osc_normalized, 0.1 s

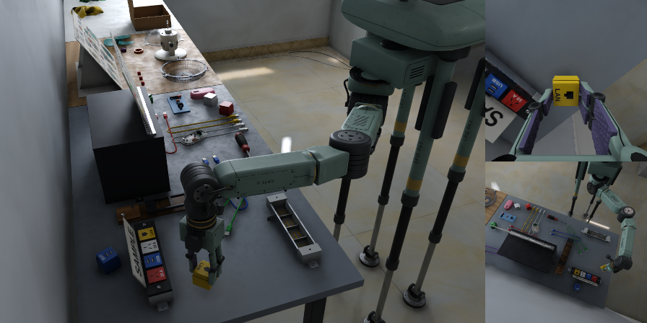R 874 172 847, 3 1 -100, -55 84 -1, 44. Base. Camera 1154 806 1632, -43 -70 -57, -85 52 0

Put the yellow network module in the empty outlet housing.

[-0.039, -0.021, 0.072, 0.009, -0.112, 0.178, 0.43, 0.000, 0.000, 0.000]
